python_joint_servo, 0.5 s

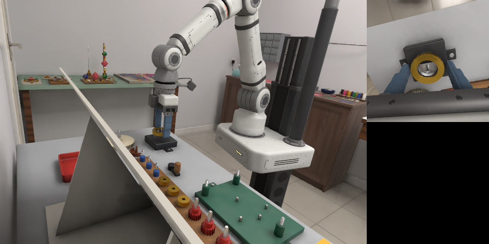R joints -18 21 109 0 51 -166, 521 151 53, 0 0 -100, -8 100 0, 66. Torso joints 353. Camera 738 821 323, -38 -87 -32, -93 36 10
arm.servo_j([-0.317, 0.363, 1.901, -0.004, 0.882, -2.903])
arm.gripper.move(0.066)
torso.move(0.353)

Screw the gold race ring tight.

arm.servo_j([-0.317, 0.363, 1.901, -0.005, 0.882, -2.904])
arm.gripper.move(0.048)
